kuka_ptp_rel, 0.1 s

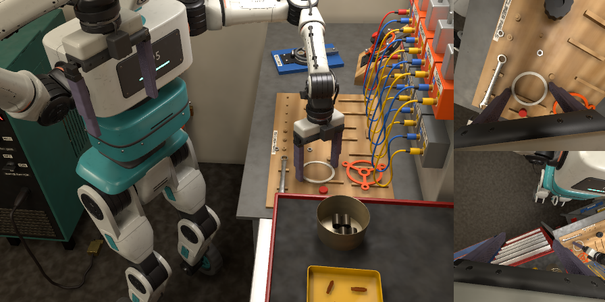R joints 159 42 -116 94 -39 111 -130, 330 -230 450, 0 0 -100, 0 100 0, 128. L joints 88 49 -102 100 86 -71 28, 483 226 25, 7 -8 -99, 40 92 -4, 105. Torso joints 390. Base. Camera 944 -629 954, -51 55 -66, 77 63 -7

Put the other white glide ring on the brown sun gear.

L: GRIP(83.4)
